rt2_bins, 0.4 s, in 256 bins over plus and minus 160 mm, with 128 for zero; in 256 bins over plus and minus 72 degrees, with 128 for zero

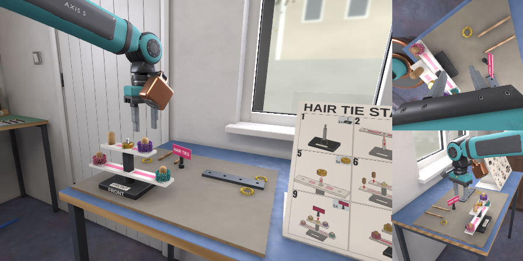R 639 -168 924, -1 0 -100, 93 -37 0, 52. Camera 124 -531 1059, 91 35 -23, 36 -93 3

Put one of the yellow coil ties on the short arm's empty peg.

0 168 155 82 128 129 130 134
